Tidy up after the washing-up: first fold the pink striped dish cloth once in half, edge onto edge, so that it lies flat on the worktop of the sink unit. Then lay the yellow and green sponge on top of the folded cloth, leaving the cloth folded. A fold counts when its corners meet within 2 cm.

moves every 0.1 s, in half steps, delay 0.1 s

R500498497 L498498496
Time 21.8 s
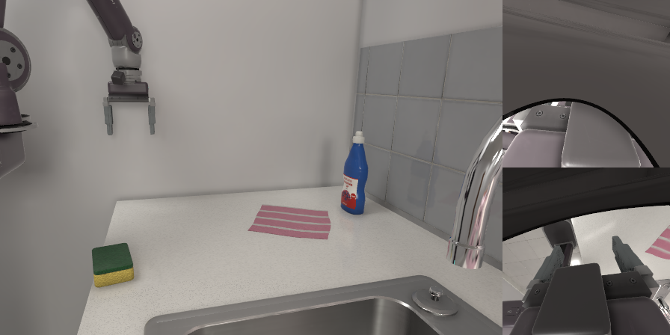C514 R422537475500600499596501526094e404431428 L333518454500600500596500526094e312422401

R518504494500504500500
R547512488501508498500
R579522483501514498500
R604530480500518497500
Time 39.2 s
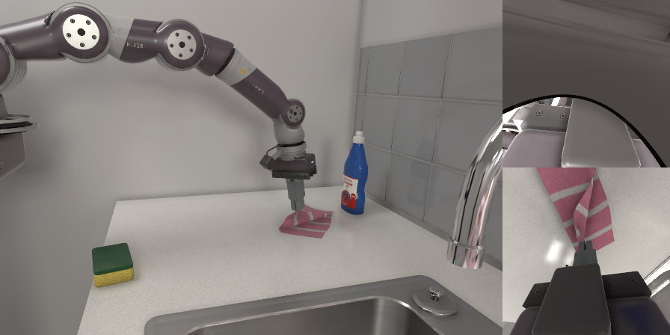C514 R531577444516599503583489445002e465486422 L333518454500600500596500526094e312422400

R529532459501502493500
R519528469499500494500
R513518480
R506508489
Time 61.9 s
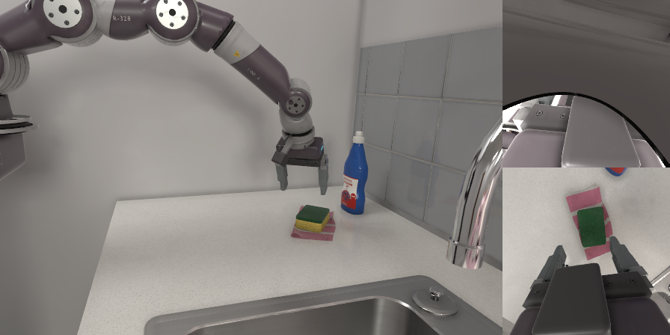C514 R531562444517593534592497460085e464472411 L333518454500600500596500526094e312422401

R487480497
R496494499
hold
hold
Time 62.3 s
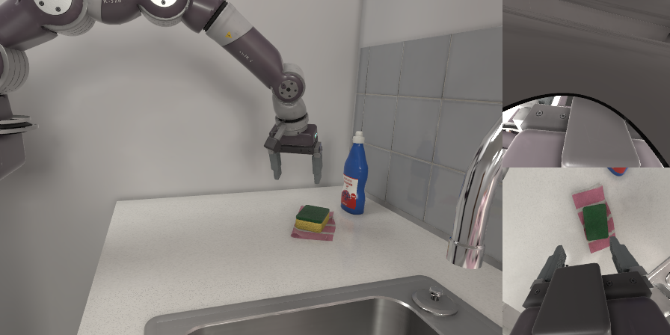C514 R528557443517593533592498461085e461466411 L333518454500600500596500526094e312422401

hold
hold
hold
hold
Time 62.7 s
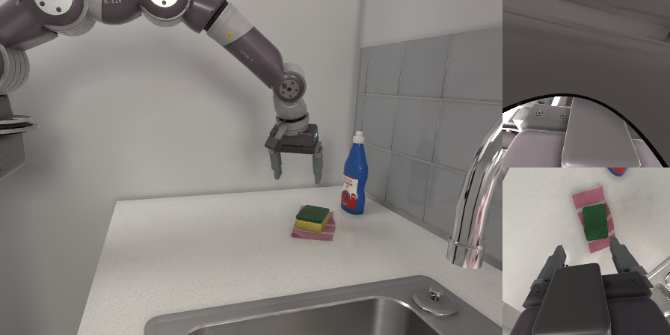C514 R528557443516593533592498461085e461466411 L333518454500600500596500526094e312422400

hold
hold
hold
hold
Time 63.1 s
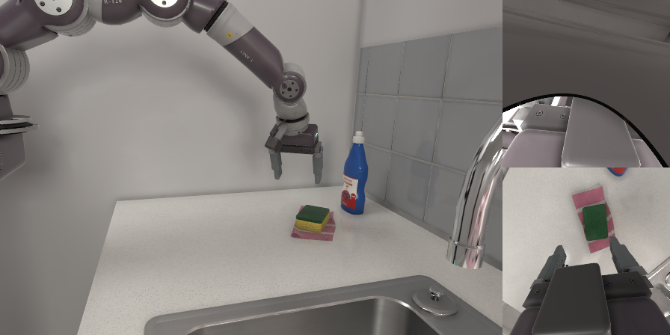C514 R529557443516593533592498461085e461466411 L333518454500600500596500526094e312422401

hold
hold
hold
hold
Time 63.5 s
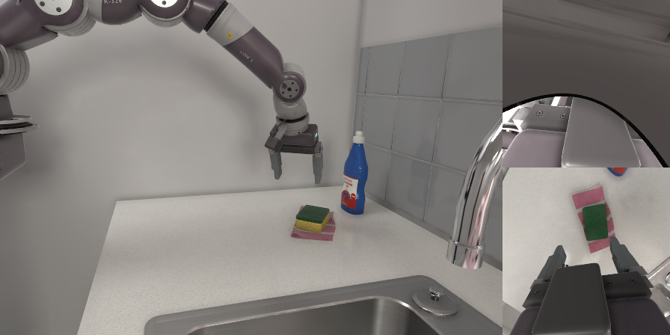C514 R529557443516593533592498461085e461466411 L333518454500600500596500526094e312422401

done
